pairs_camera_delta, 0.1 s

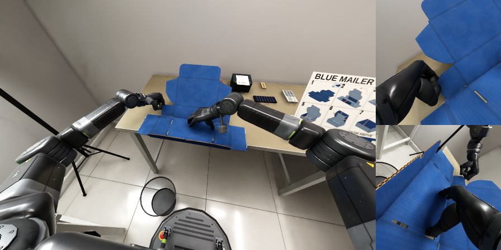R 69 8 645, 6 47 88, -97 -17 16, 96, tips 15 -11 122, 21 105 124, 5 106 125, -13 107 122, -28 103 103. L -139 -99 721, 35 51 79, -37 85 -38, 0, tips 21 -44 80, 17 -48 124, 6 -44 75, -10 -40 66, -22 -39 59. Base. Head 10 43. Camera 1310, -2 -65 -76

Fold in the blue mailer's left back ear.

R: position x=+3 y=+9 z=+7 rotation rx=-0.7 ry=+0.5 rz=-0.5 grip=-9 thumb thumb_x=+1 thumb_y=+5 thumb_z=+1 index index_x=+1 index_y=+3 index_z=-2 middle middle_x=+2 middle_y=-7 middle_z=+1 ring ring_x=+0 ring_y=+0 ring_z=+0 little little_x=+0 little_y=+1 little_z=-1 | L: position x=+4 y=+10 z=-30 rotation rx=-0.4 ry=-1.1 rz=-1.0 thumb thumb_x=+0 thumb_y=-1 thumb_z=+1 index index_x=-1 index_y=-2 index_z=+1 middle middle_x=+0 middle_y=+0 middle_z=+0 ring ring_x=+0 ring_y=+0 ring_z=+1 little little_x=+0 little_y=+0 little_z=+0 | base forward=+0 left=+0 turn_left=+0.0 | head pan=+0.1 tilt=+0.0
